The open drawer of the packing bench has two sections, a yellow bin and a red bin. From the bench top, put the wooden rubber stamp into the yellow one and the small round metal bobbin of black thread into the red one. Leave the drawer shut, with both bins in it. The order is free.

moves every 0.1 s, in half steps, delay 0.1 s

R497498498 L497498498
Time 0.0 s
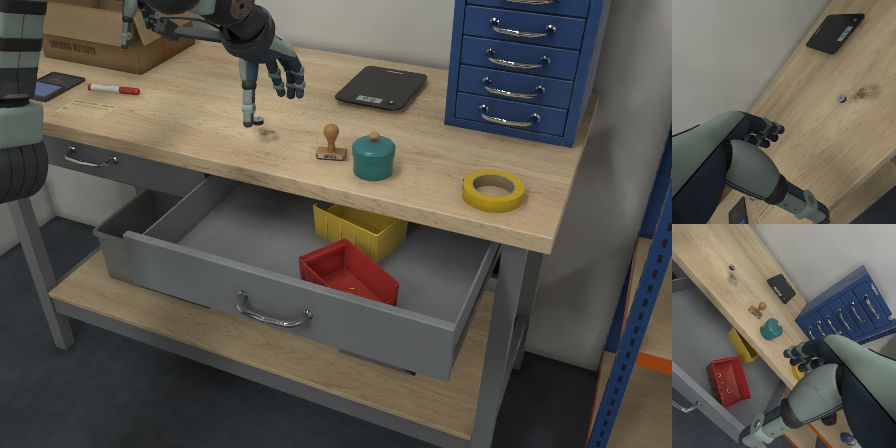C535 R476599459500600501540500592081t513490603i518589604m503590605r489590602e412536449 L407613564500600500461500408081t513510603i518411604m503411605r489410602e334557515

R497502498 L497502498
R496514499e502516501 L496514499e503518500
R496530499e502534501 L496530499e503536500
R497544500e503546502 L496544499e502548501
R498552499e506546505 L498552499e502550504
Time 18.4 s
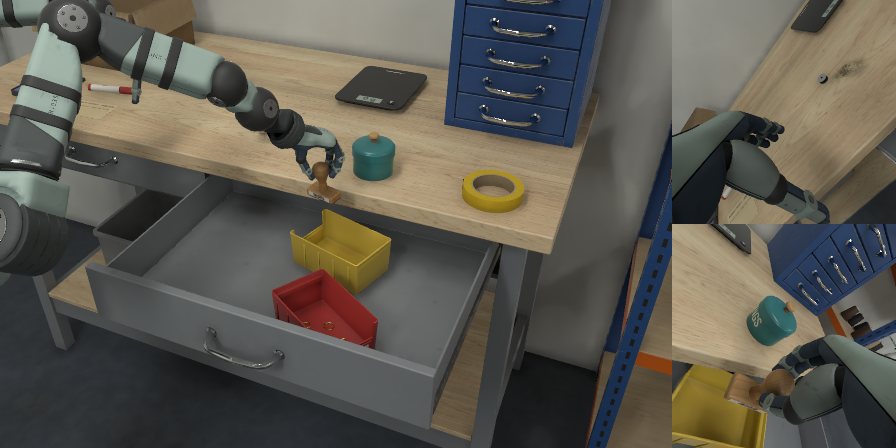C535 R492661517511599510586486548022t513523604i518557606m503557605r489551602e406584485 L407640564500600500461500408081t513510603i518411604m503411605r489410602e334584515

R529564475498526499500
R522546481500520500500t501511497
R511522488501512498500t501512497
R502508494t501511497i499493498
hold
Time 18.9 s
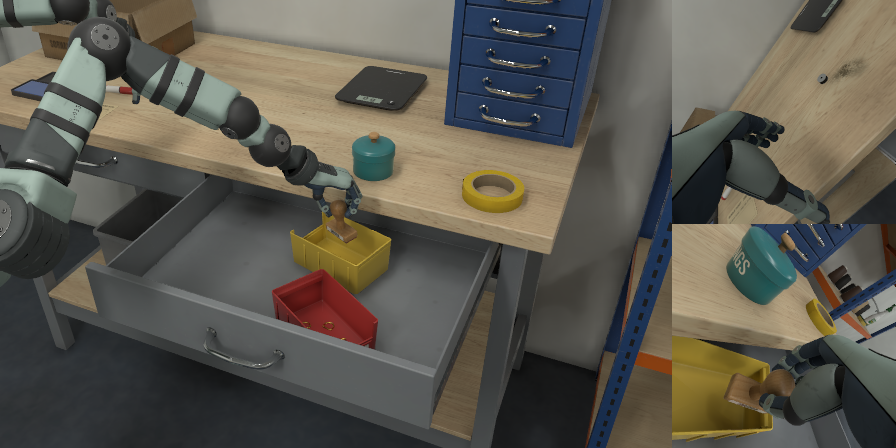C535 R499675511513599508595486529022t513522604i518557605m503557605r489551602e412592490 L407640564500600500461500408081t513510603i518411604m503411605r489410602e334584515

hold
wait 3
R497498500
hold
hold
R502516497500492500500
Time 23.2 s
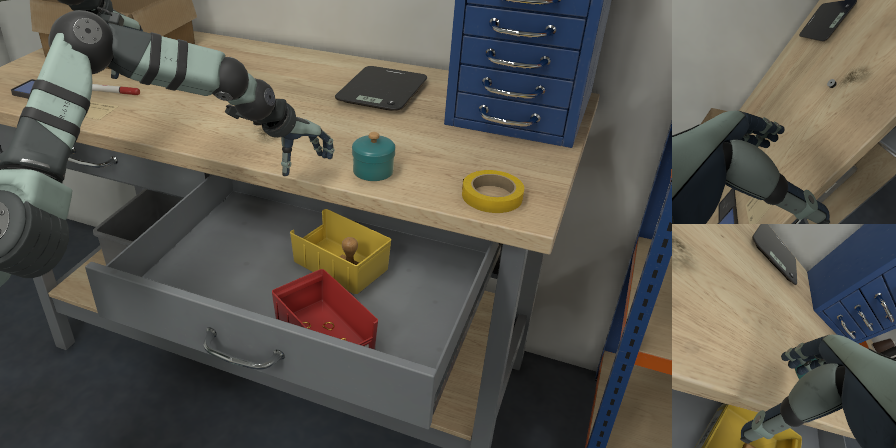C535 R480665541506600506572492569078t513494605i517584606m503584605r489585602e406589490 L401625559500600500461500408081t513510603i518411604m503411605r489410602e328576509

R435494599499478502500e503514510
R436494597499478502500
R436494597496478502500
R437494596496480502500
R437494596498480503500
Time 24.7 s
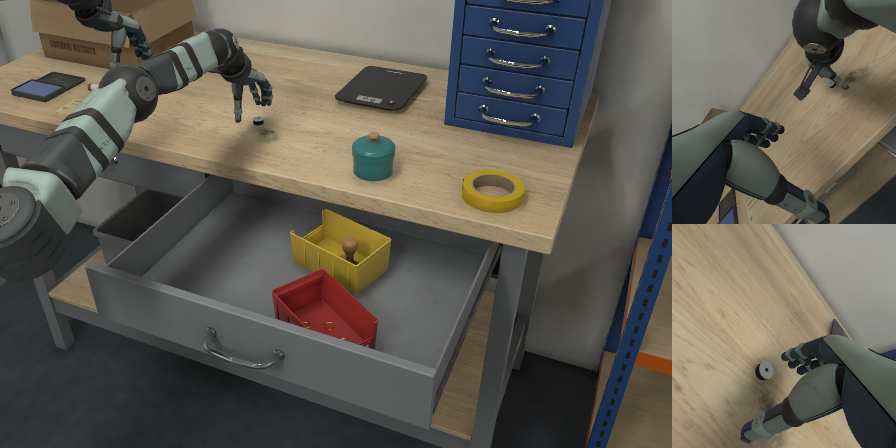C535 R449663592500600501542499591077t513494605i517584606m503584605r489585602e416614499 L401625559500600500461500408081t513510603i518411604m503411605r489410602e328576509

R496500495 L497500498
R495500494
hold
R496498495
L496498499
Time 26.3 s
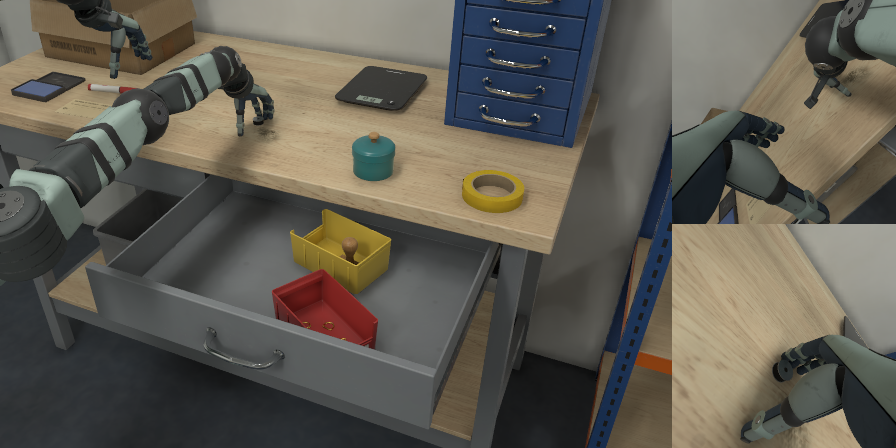C535 R449673594500600501542499591078t513494605i517584606m503584605r489585602e418624500 L401625559500600500461500408081t513510603i518411604m503411605r489410602e328576509

L498500499
hold
Rm500501500
R496502492t500503500m500497500r500496500
R496498492t500507500i500496499m500493500r500493500
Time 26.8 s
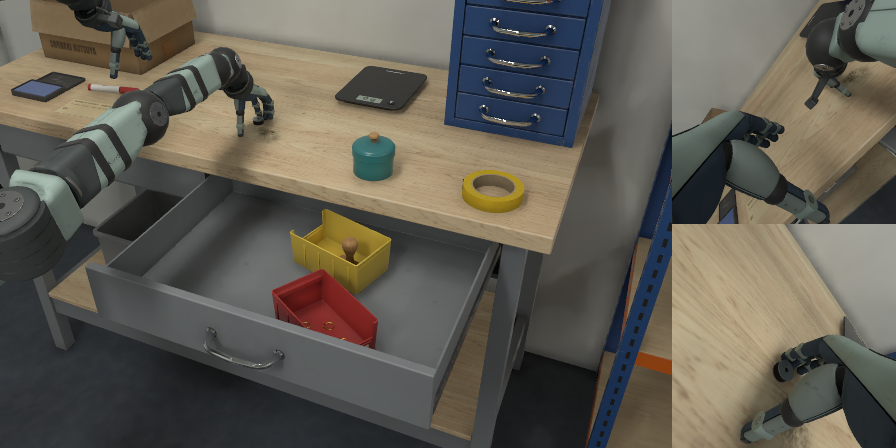C535 R449673595501600502542498591078t513494604i517584606m503584605r489585602e419625500 L401625559500600500461500408081t513510603i518411604m503411605r489410602e328576509

Rt500510500i500493499m500489500r500490500
Rt500511500i500491499m500488500r500490500
R498498493t500511500i500490500m500488500r500489500
Rt500512500i500490500m500489500r500489500
R496498492t500511500i500489500m500489500r500489500
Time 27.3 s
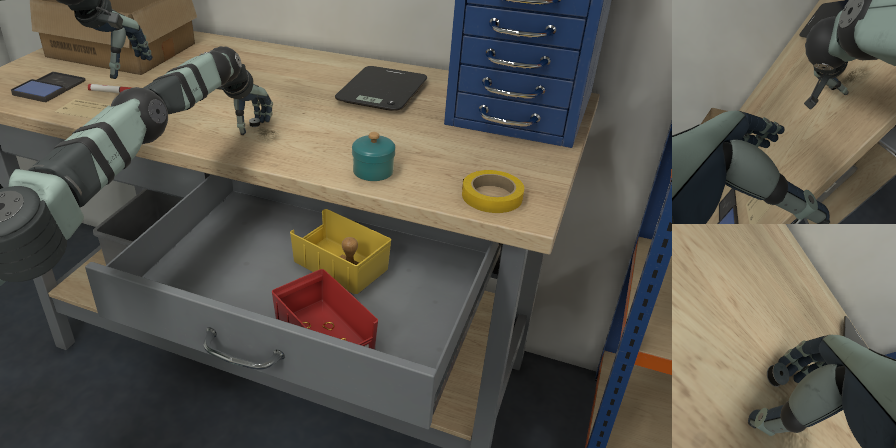C535 R449673594500600501542499591051t513507605i517572605m503569605r489570602e418624500 L401625559500600500461500408081t513510603i518411604m503411605r489410602e328576509

Rt500510500i500489500m500489500r500489500
Rt500510500i500489500m500489500r500489500
R496500495t500510500i500489500m500495500
R496500495497500500500t500511500i500495500m500495500r500495500
Rt500505500i500495500m500496500r500496500
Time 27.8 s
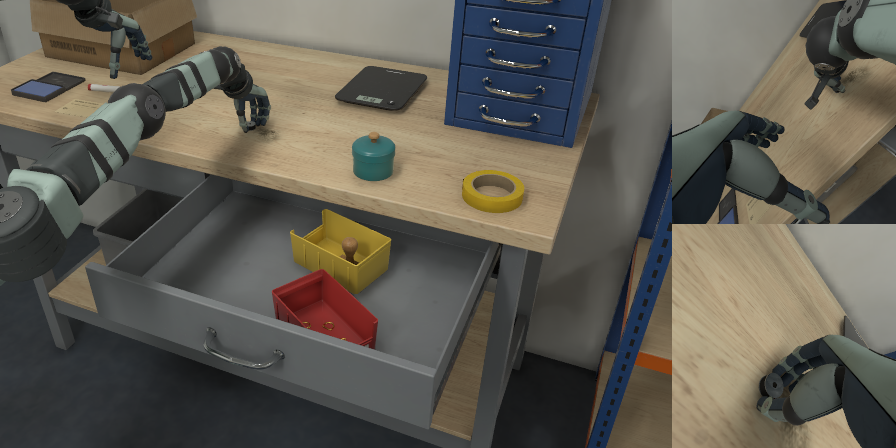C535 R449673594500600501542499591022t512520605i517555605m503554605r489554602e418622500 L401625559500600500461500408081t513510603i518411604m503411605r489410602e328576509

R498500493t500501499i500498499m500499500r500496500
Rt501505498i500495498m500500499r500496500
Rt501507498i500495498
Rt501508498i500495499m500499499r500498500
R496498492
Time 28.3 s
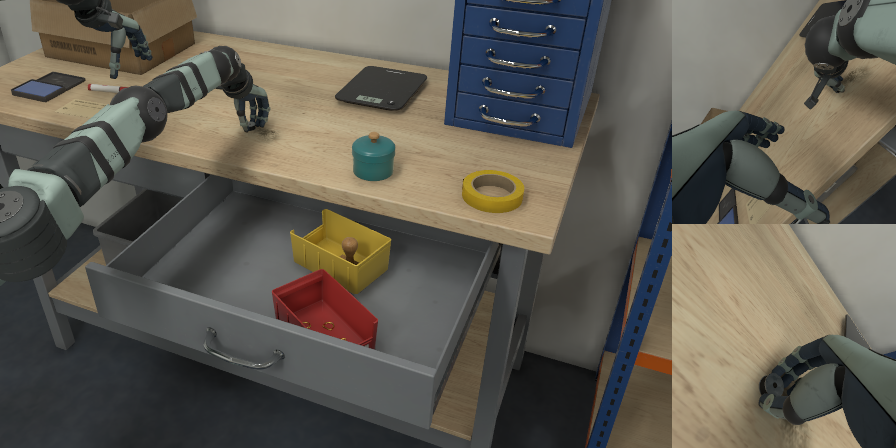C535 R449673593500600500542500591019t513522604i518554605m503553605r489549602e418623500 L401625559500600500461500408081t513510603i518411604m503411605r489410602e328576509

hold
Ri500494499
R496500495499500502500
hold
R498500493
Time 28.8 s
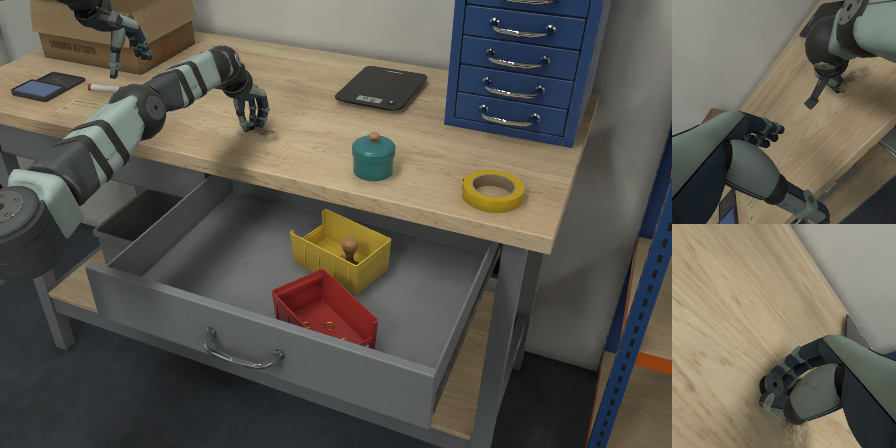C535 R449673593499600499542501591018t513523604i518555606m503553605r489548602e418622500 L401625559500600500461500408081t513510603i518411604m503411605r489410602e328576509

hold
hold
hold
R496476495 L490482493
R497452490500504500500 L484464488
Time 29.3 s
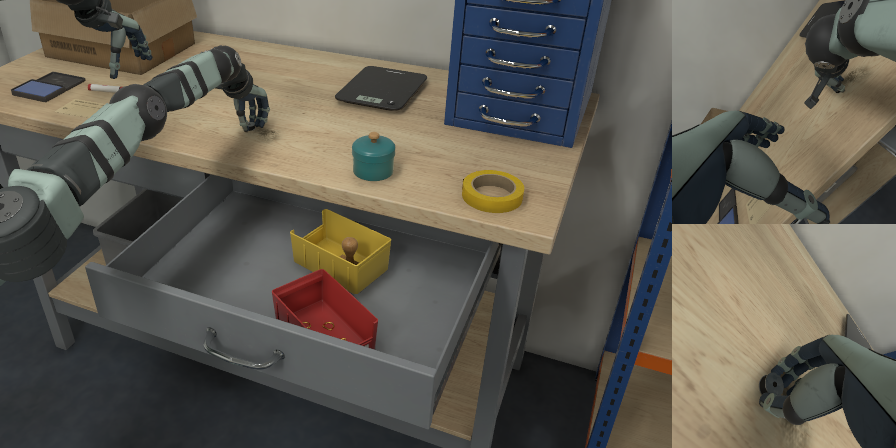C535 R449673593499600499542501591018t513523604i518555606m503553605r489548602e418622500 L400625559500600500461500408081t513510603i518411604m503411605r489410602e328576509

R502436474500512500500e488446493 L477448480
R509438452500520503500e466418489 L474442478
R518458431500524503500e448412486 L476448482
R523484417500522503500 L482462487
R530502407500522503500 L489474492
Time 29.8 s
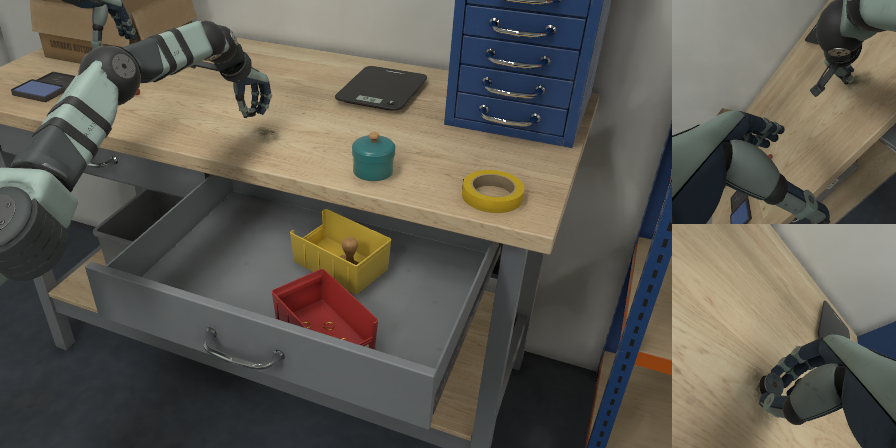C535 R452660583498600500554501584018t513523604i518555606m503553605r489548602e411605498 L395612555501600500461500408081t513510603i518411604m503411605r489410602e324571504

R535510398500524503500
R537514392500526503500e476446472 L497496498
R536514389498524503500e498444463 L497500498
R535516388498524503500e513446457
R534516390498524503500e513456462
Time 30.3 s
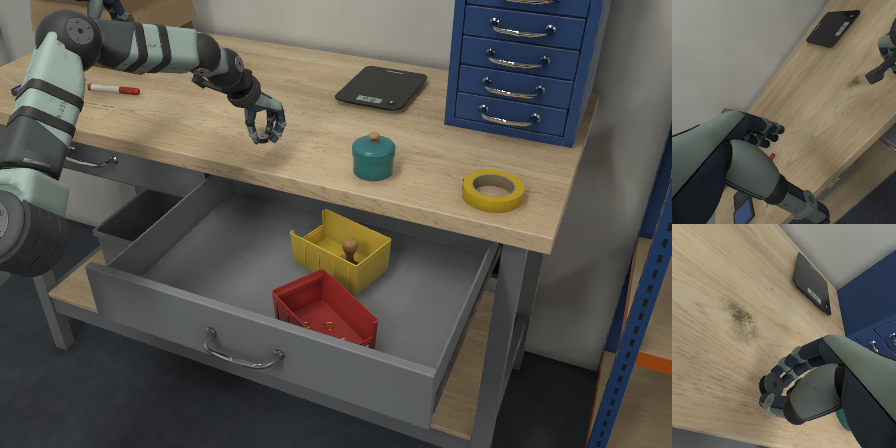C535 R461663556495600501571503570018t513523604i518555606m503553605r489548602e401589491 L395610554500600500461500408081t513510603i518411604m503411605r489410602e324570503

R536516389499524504500e510468470
R537514392500524503500e507476478
R534514393500524503500
R535514391499524502500t501506499i499493498m500498500
R535514391499524504500
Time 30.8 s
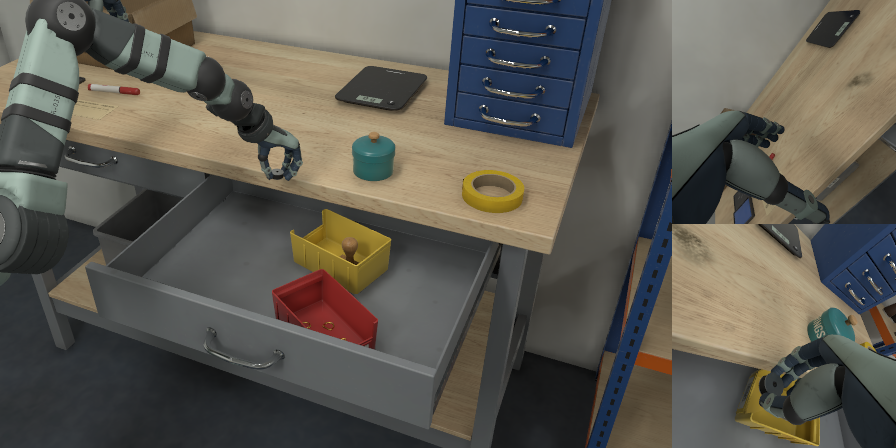C535 R471667528492600503584505553018t513523604i518555606m503553605r489548602e403580482 L395610555500600500461500408081t513510603i518411604m503411605r489410602e324570503

R535512391500524503500
R535514391500524503500
R536514389500524503500
R535514391499524504500
R534512393498524503500
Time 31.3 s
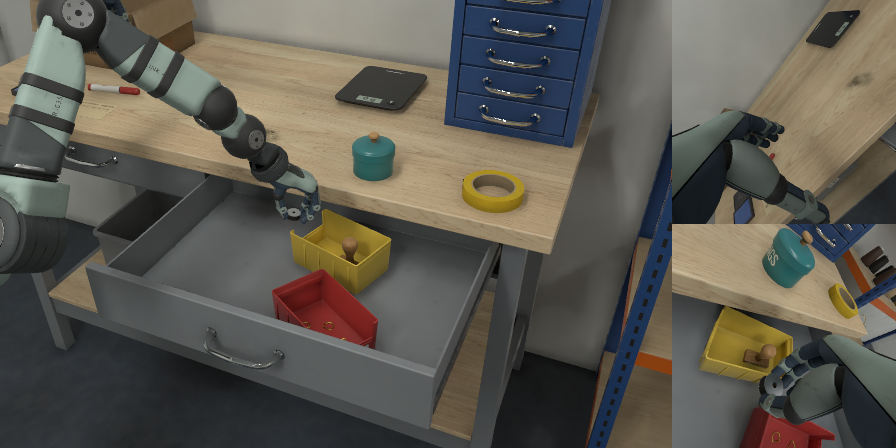C535 R481671500490599506594507534018t513522604i518554605m503552605r489548602e411575475 L395610554500600500461500408081t513510603i518411604m503411605r489410602e324570503

R535514391499526502500
R535518391499526502500
R534528395500526503500
R531542406500528503500e561522483
R524550425500526503500e556532495
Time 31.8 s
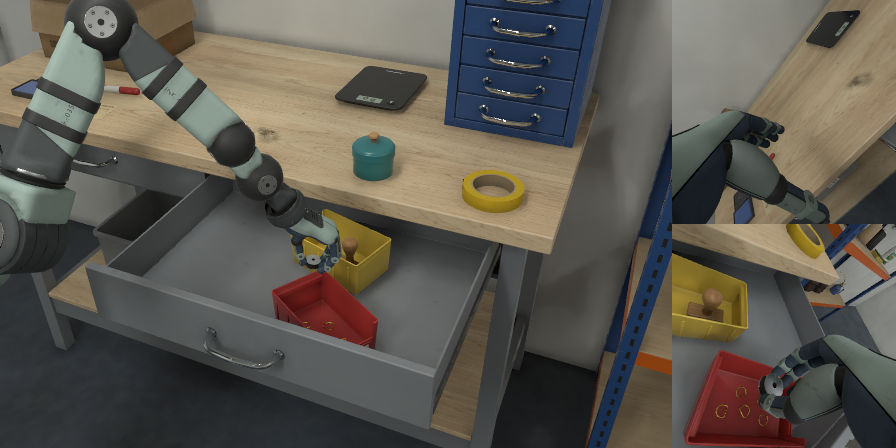C535 R490677472489599508599510511018t513522604i518554605m503552605r489548602e423575467 L395610554500600500461500408081t513510603i518411604m503411605r489410602e324570503

R511550458499520502500
R502540484499512502500
R496522495
hold
R496498499501500498500
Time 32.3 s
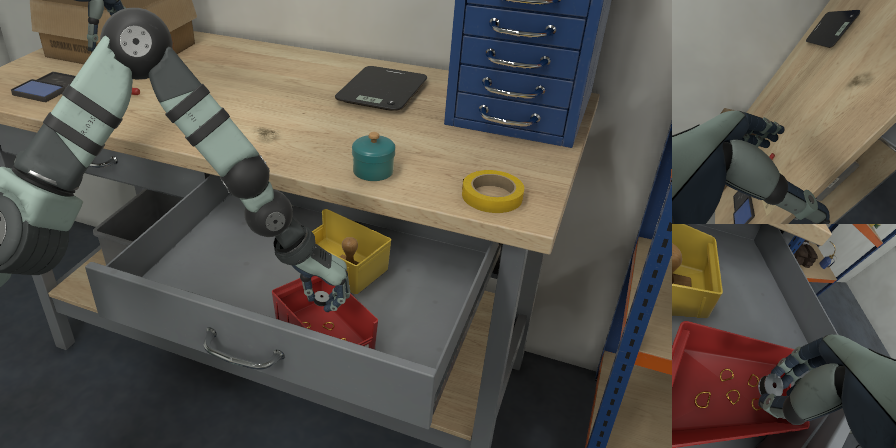C535 R493688465488599509599512499018t513522604i518554605m503552605r489548602e433581467 L395610555500600500461500408081t513510603i518411604m503411605r489410602e324571503

hold
hold
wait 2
R499496502
R500496503
hold
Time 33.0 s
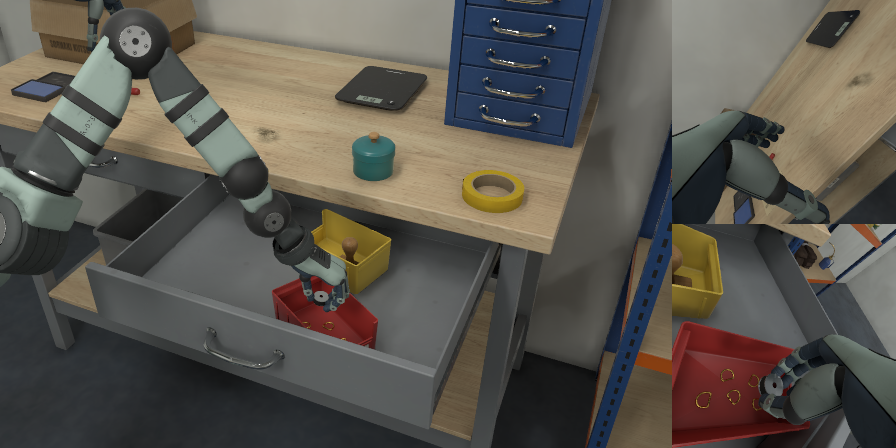C535 R493688465488599510599512499018t513522604i518554605m503552605r489548602e433581467 L395610554500600500461500408081t513510603i518411604m503411605r489410602e324571503

R498498499
hold
R496498499
R487510510503502500500
R477526523506502499500
R475548526505502496500
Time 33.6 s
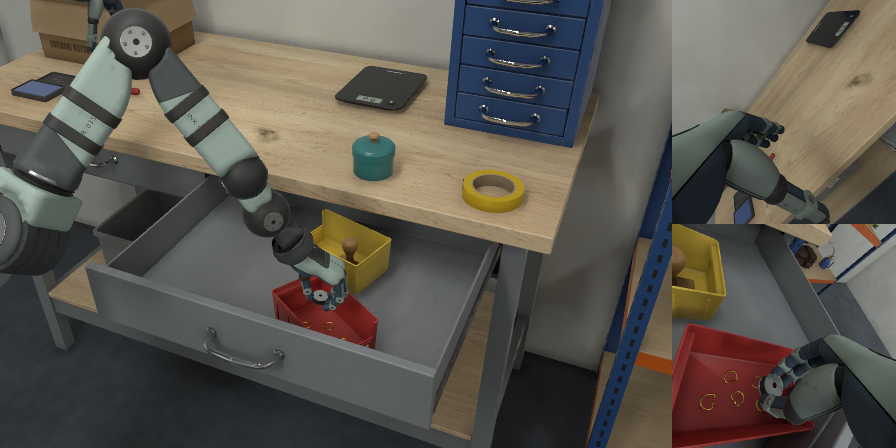C535 R492689467488599511599512498018t513522604i518554605m503552605r489548602e433582468 L395610554500600500461500408081t513510603i518411604m503411605r489410602e324571503

R480564523
R488570516503500500500
R496568509503500500500
R499552504
R497536500
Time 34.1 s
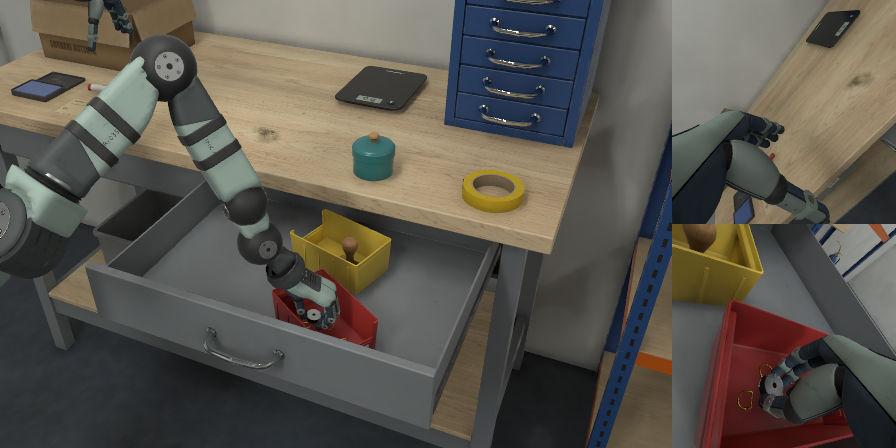C535 R489706471490599514599511498018t513522604i518554605m503552605r489548602e439593474 L395610554500600500461500408081t513510603i518411604m503411605r489410602e324571503

R497516500
R497504500
hold
hold
hold
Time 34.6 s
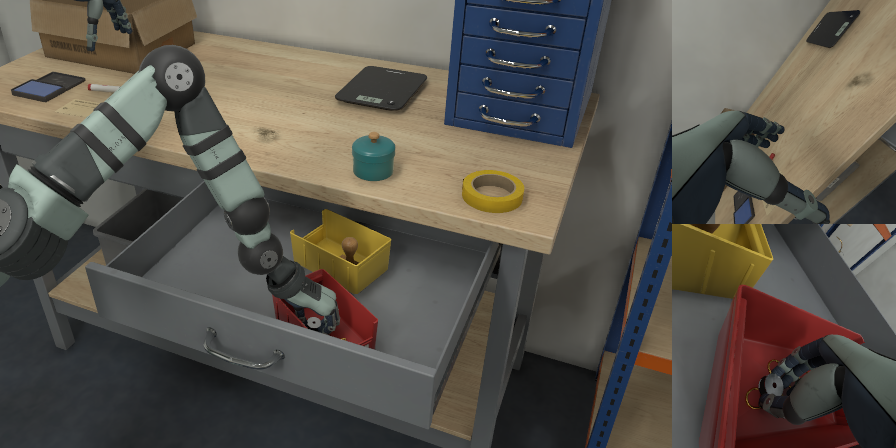C535 R489709472490599514599510498018t513522604i518554605m503552605r489548602e441597476 L395610554500600500461500408081t513510603i518411604m503411605r489410602e324571503

hold
hold
hold
hold
Rt500504499i500497499
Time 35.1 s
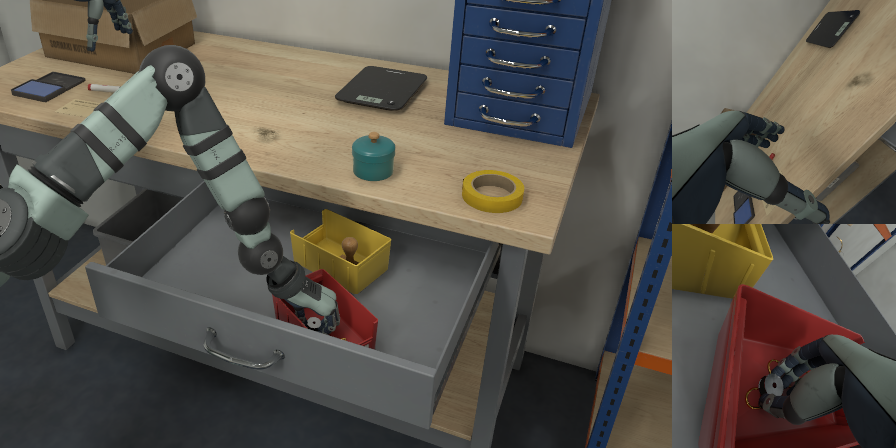C535 R489709472490599514599510498018t513522604i518554605m503552605r489548602e441597476 L395610554500600500461500408081t513510603i518411604m503411605r489410602e324571503

Rt500501500i500499500
Rt500499500i500501500m500501500r500501500
hold
Rt500499500i500501500m500502500r500502500
Rt500499500i500501500m500502500r500502500
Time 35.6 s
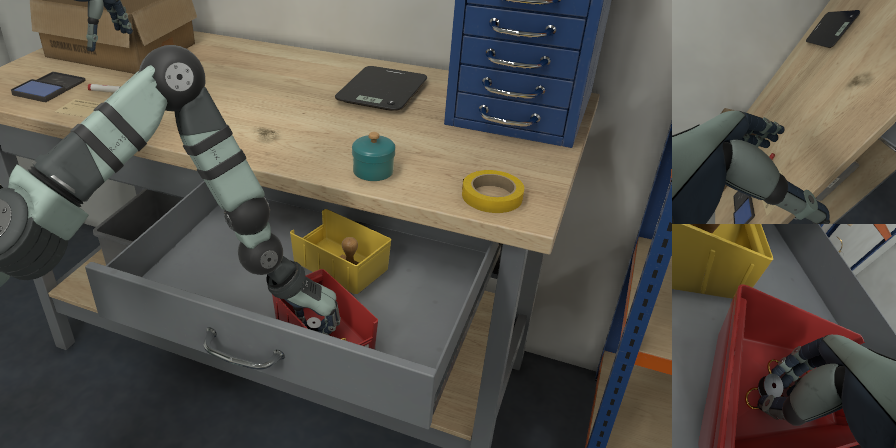C535 R489709472490599514599510498021t512520605i518555606m503552605r489549602e441597476 L395610554500600500461500408081t513510603i518411604m503411605r489410602e324571503

Rt500496500i500504500m500505500r500505500
Ri500505500m500509501r500508500
Rt500498500r500509500
Ri500503500m500504501r500507500
Rt500501500
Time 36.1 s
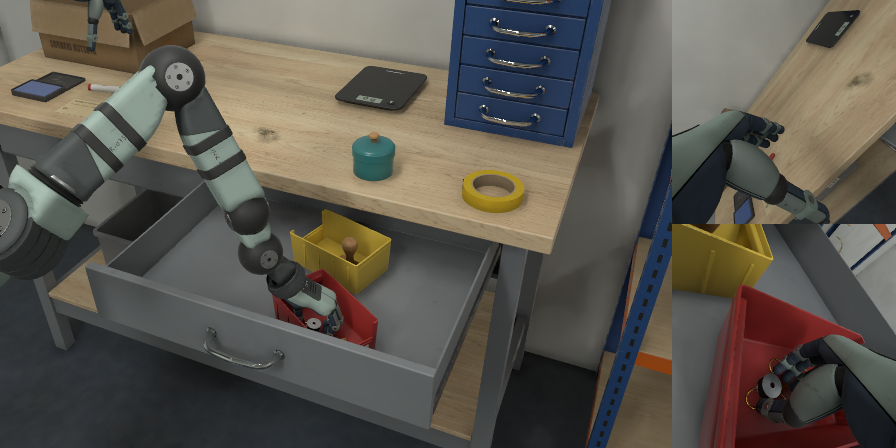C535 R489709472490599514599510498031t512517605i518560606m503561605r489558602e441597476 L395610554500600500461500408081t513510603i518411604m503411605r489410602e324571503

hold
hold
hold
R497488498
R498468496
R498446493
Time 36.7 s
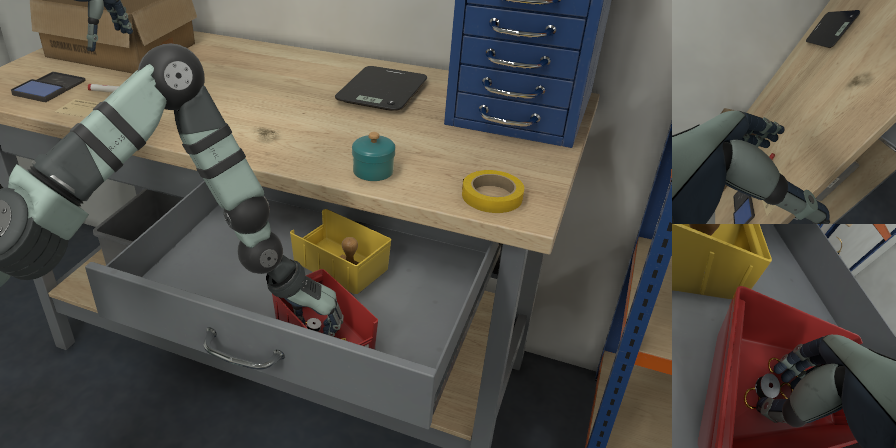C535 R489708472490599514599511498031t512518605i518561605m503561606r489561602e441596475 L395610554500600500461500408081t513510603i518411604m503411605r489410602e324571503

R496428492
R492418487500496500500
R490410477500490497500
R485414461499484494500
R480420437500476490500
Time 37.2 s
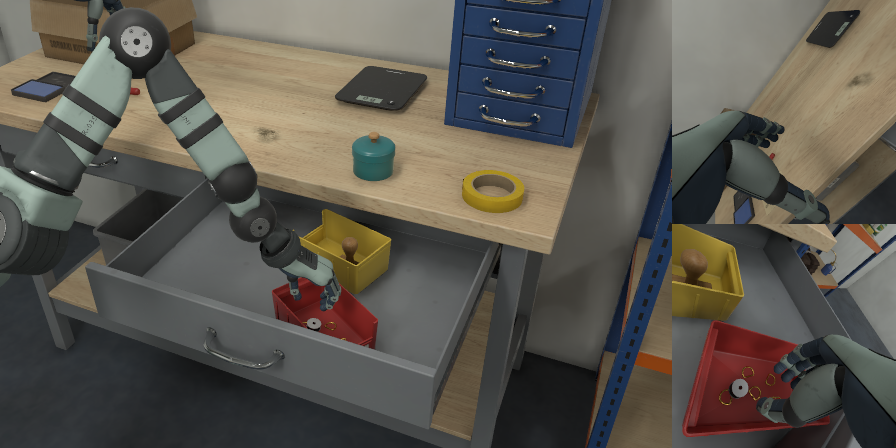C535 R488688468491599513600509502031t512518605i518561605m503561606r489561602e432582468 L395610554500600500461500408081t513510603i518411604m503411605r489410602e324571503

R477436415500470487500e488448410
R476458399500466487500e511470410
R481480390498466489500e533494420
R485496388498466489500e554516423
R487512392500464487500e572536422
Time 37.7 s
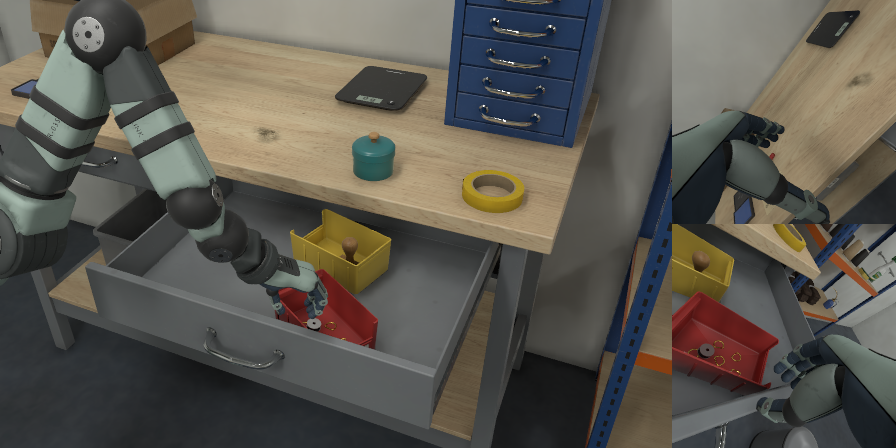C535 R483677444498599512596498529031t512518605i518561605m503561606r489561602e431571447 L395610554500600500461500408081t513510603i518411604m503411605r489410602e324571503

R487534405498464486500e587560423
R488558423498462486500e595586424
R492584448498464486500e586600420
R493600472499466484500e568606414
R494608491501468486500
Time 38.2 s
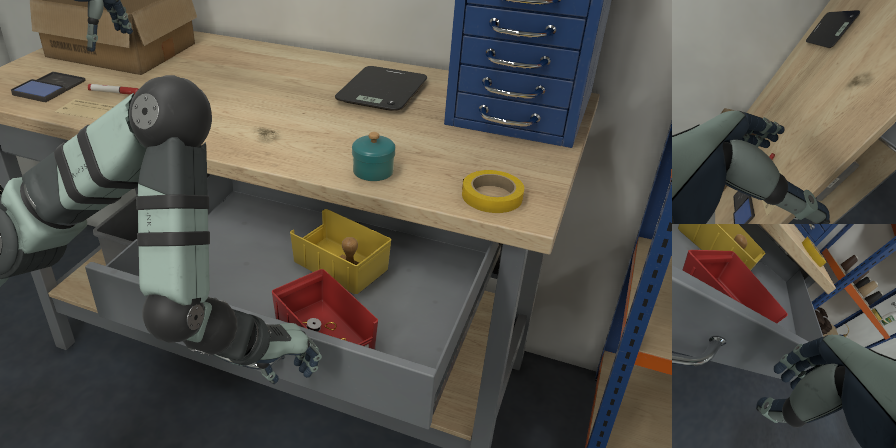C535 R481691424507599511581488558031t512518605i518561605m503561606r489561602e452588426 L395610554500600500461500408081t513510603i518411604m503411605r489410602e324571503

R500598507500472487500
R510566530499480492500e525562484
R517534551501490496500e514526511
R526512565502494497500e507504523
R532502577506496495500e507502530
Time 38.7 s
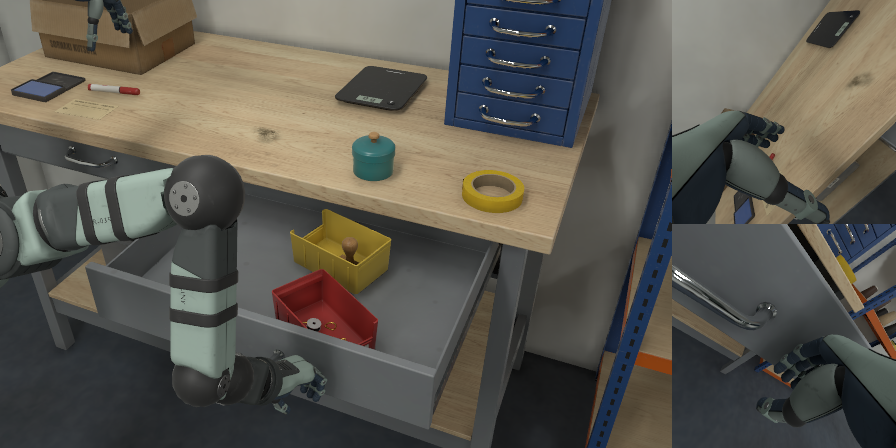C535 R484710431512598513568482571031t512518605i518561605m503561606r489561602e461607416 L395610554500600500461500408081t513510603i518411604m503411605r489410602e324571503

R540496596512494491500
R545496609513492490500
R546496615513492490500m501506500
R544494614513492490500m501507500 L497500500
R544492611513492490500m501508500
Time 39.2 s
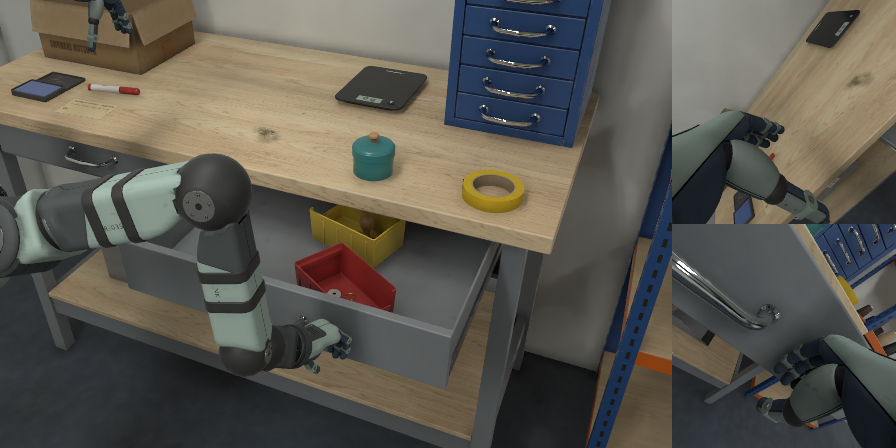C535 R495710455518596523563471572028t512518605i518561605m503557605r489561602e463609420 L395610554500600500461500408081t513510603i518411604m503411605r489410602e324571503

R543492608511492488500
R543494608511492488500m501507500e510544487
R542494607513492490500e510554480
R536492595512492491500e507556480 L497500500
R531494581509492492500m501505501
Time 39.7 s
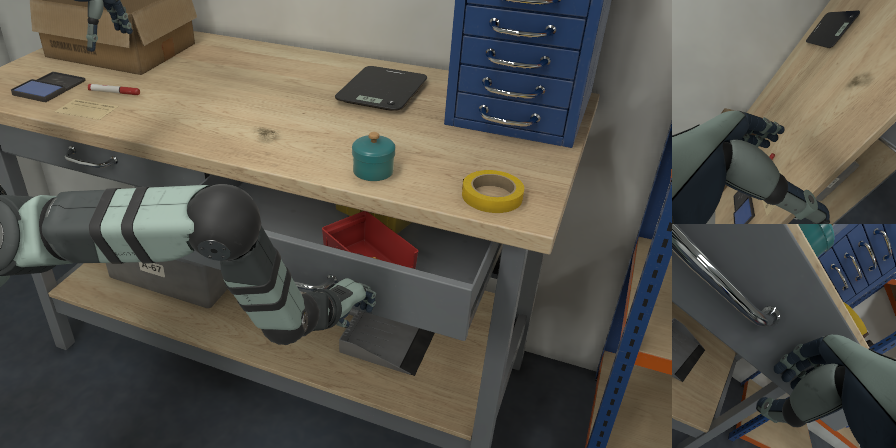C535 R507710482525591535555458572031t512518605i518561605m504561605r489561602e465618418 L395610554500600500461500408081t513510603i518411604m503411605r489410602e324570503

R527494571509494492500e505566484
R528492559508496493500e507544510
R527492553505496494500e511518548
R522494557506496495500e512506574
R528494572506496495500
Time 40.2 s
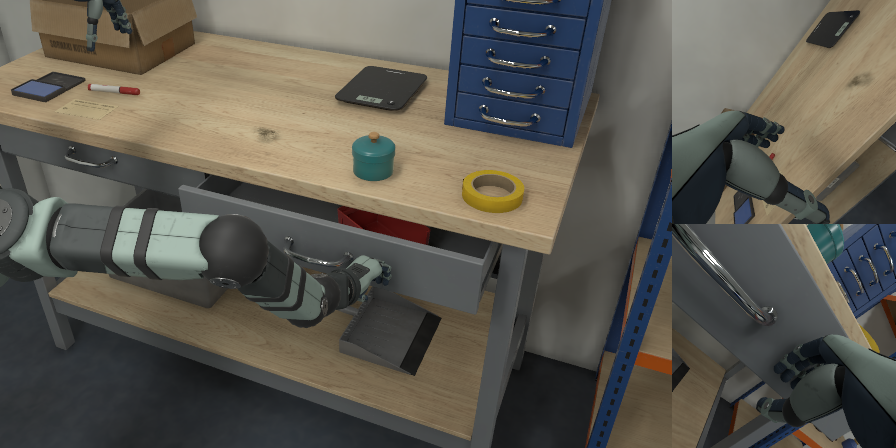C535 R514710499528587541549450572030t512518605i518561605m504559604r489561602e467630419 L395610554500600500461500408081t513510603i518411604m503411605r489410602e324571503

R535496592505496496500m500507502
R536496598m499509503
R530496586503500500500m499510503
R521494561m499509502
R513494540
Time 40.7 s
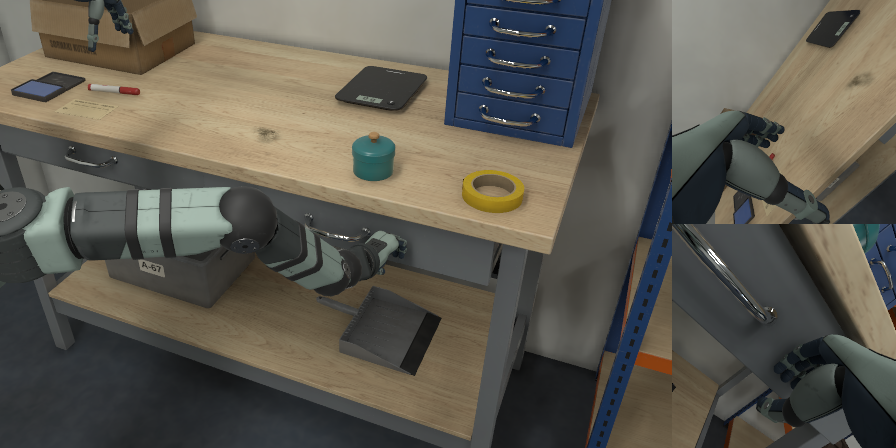C535 R523710519529585544547447571031t512518605i518561605m504561606r489561602e467634441 L395610555500600500461500408081t513510603i518411604m503411605r489410602e324571503

R506494522
Rm499504500
Rm500497499
Rm500494499
Rm500494499
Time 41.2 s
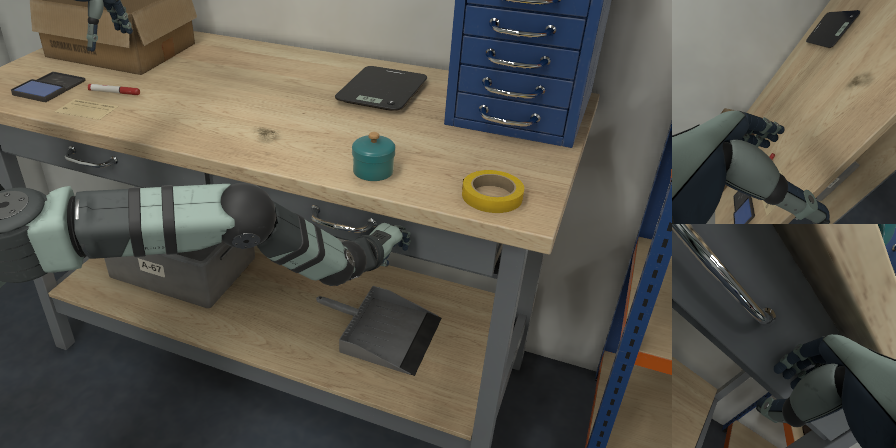C535 R524710524529585544547447570033t512518605i518561605m503565606r489561602e466636447 L395610554500600500461500408081t513510603i518411604m503411605r489410602e324571503

hold
hold
R498496496
hold
hold
hold
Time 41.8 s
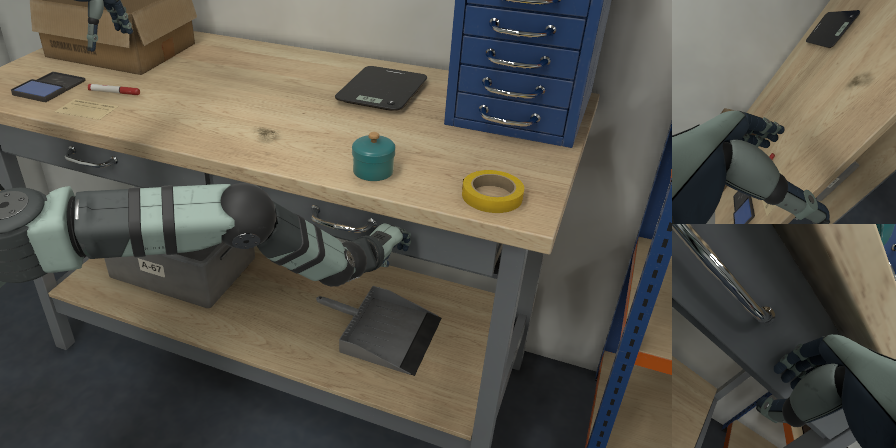C535 R525710523529585544547447570030t512518605i518561605m503561606r489561602e466635446 L395610554500600500461500408081t513510603i518411604m503411605r489410602e324571503

R485498476t500498500i500501500m500502500r500502500
R475496451t500495500i500505500m500505500r500506500
R467492422t500491500i500508500m500508500r500509500
R461488410t500492500i500508500m501508500r500508500e505478411
R465486423e501486413
